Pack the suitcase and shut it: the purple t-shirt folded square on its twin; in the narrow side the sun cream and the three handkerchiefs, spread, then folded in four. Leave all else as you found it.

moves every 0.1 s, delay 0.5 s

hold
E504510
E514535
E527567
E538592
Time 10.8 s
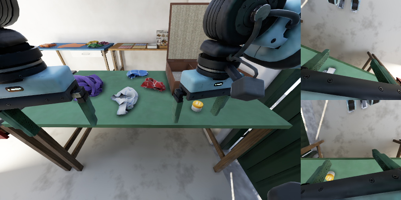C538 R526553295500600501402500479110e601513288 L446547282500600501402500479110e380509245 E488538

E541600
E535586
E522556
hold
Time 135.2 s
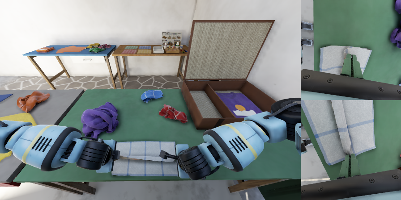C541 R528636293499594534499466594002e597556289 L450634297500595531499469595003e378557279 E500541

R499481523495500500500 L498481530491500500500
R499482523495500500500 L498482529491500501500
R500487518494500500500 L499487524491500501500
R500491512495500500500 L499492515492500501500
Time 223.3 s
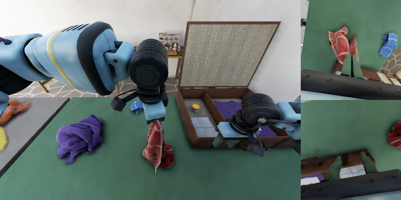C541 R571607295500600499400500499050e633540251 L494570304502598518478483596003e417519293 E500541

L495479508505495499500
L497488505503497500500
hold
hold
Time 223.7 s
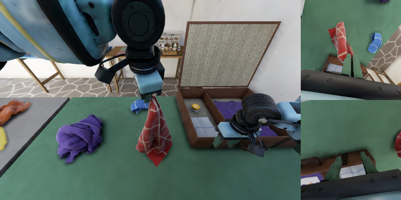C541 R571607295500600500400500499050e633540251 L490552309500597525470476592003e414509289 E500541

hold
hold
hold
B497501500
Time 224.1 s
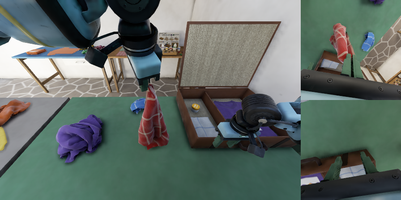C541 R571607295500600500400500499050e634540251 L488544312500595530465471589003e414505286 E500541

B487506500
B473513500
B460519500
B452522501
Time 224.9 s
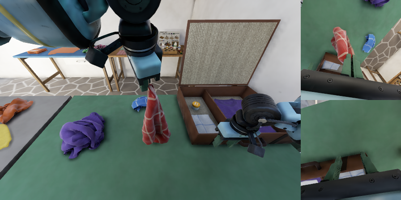C542 R571607295500600499400500499050e633540250 L488545312499595530465472589003e413505285 E500541

hold
hold
hold
hold
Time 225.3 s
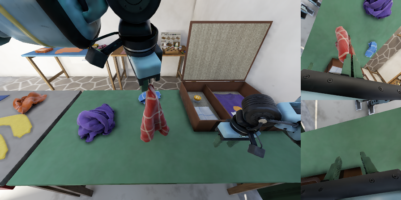C541 R571607295500600500400500499050e635541254 L488544312500595531465471589003e415505289 E500541

hold
hold
hold
hold
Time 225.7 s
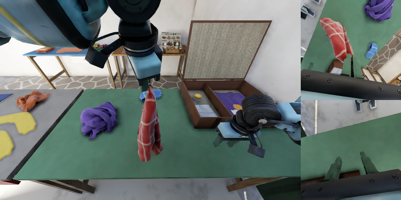C542 R571607295500600500400500499050e633540251 L488544312500595531465471589003e413505286 E500541

hold
hold
hold
hold
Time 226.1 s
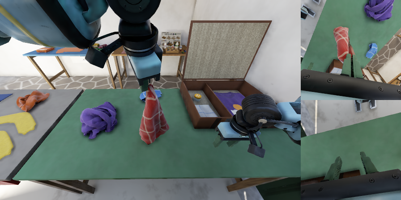C541 R571607295500600500400500499050e634541252 L488544312500595531465471589003e414505287 E500541

hold
hold
hold
hold
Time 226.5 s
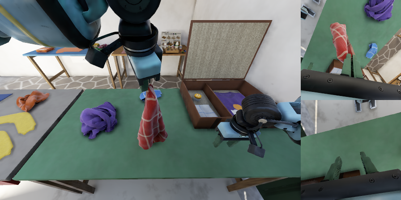C541 R571607295500600500400500499050e633540251 L488544312500595531465471589003e414505286 E500541

hold
hold
hold
hold
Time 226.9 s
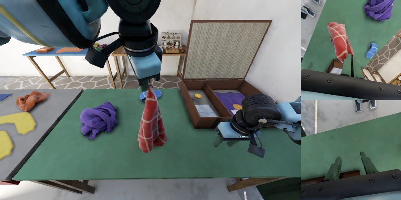C541 R571607295500600500400500499050e633540251 L488544312500595531465471589003e414505286 E500541

hold
hold
hold
hold
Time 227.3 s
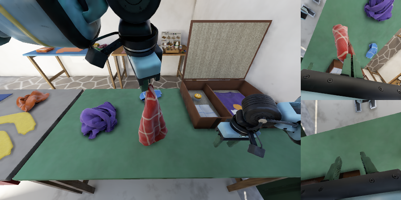C541 R571607295500600500400500499050e633540251 L488544312500595531465471589003e414505286 E500541

hold
hold
hold
hold
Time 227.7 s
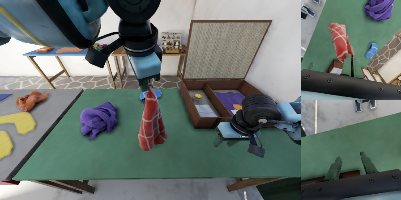C541 R571607295500600500400500499050e633540251 L488544312500595531465471589003e414505286 E500541

hold
hold
hold
hold
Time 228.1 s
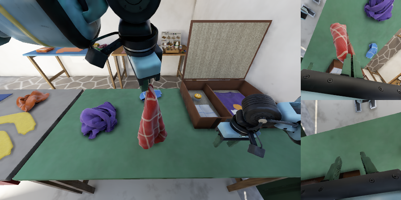C541 R571607295500600500400500499050e633540251 L488544312500595531465471589003e414505286 E500541

hold
hold
hold
hold
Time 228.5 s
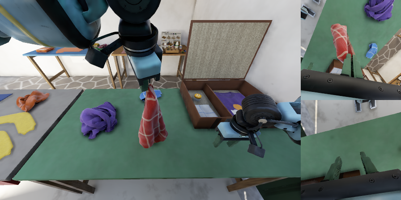C541 R571607295500600500400500499050e633540251 L488544312500595531465471589003e414505286 E500541

hold
hold
hold
hold
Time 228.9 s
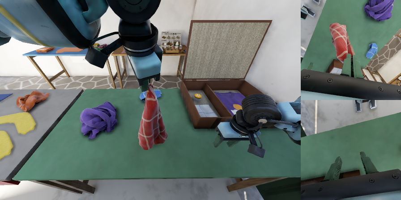C541 R571607295500600500400500499050e633540251 L488544312500595531465471589003e414505286 E500541

hold
hold
hold
hold
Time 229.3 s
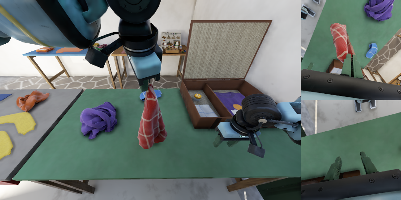C541 R571607295500600500400500499050e633540251 L488544312500595531465471589003e414505286 E500541

hold
hold
hold
hold
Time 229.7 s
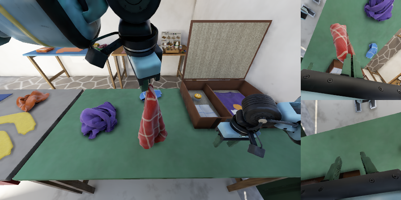C541 R571607295500600500400500499050e633540251 L488544312500595531465471589003e414505286 E500541

R496499503498506504500
R492498505497512507500
R490497507496515508500
R488496508496515509500
R486496509496514509500
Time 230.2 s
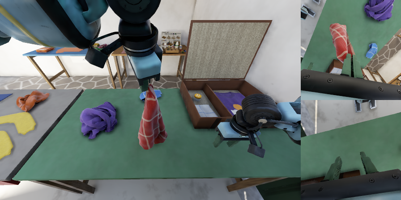C541 R571607295500600500400500499050e633540251 L488544312500595531465471589003e414505286 E500541

R485497510497514509500
R484497510497515509500
R483497510496515509500
R483496510496514508500
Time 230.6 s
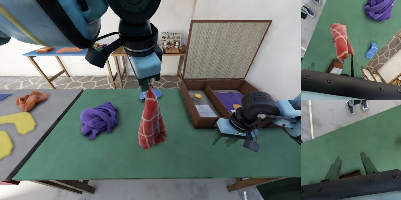C541 R568606297491600497401492514050e633541252 L488544312500595531465471589003e414505286 E500541

R483497510497514508500
R483498510497514509500
R483498509496514509500e498499504
R484498508496515509500
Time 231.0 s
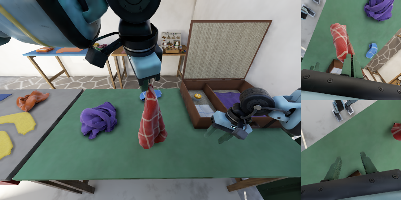C541 R562605301477597495409480536050e632541254 L488544312500595531465471589003e414505286 E500541

R485499507496515509500
R485500506494513509500
R485500506492511508500
R485501506490511508500
